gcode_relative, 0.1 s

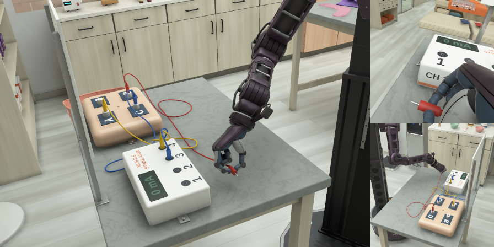R 462 -219 45, 32 38 -87, 79 -61 2, 2, tips 15 27 90, 15 46 92, 5 38 53, -8 35 47, -18 35 43. Base. Camera 1048 155 582, -66 -57 -49, -61 78 -9

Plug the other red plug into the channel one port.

G91 G1 X1.2 Y-0.6 Z2.4 A-1.3 B0.5 C0.8 S0.0
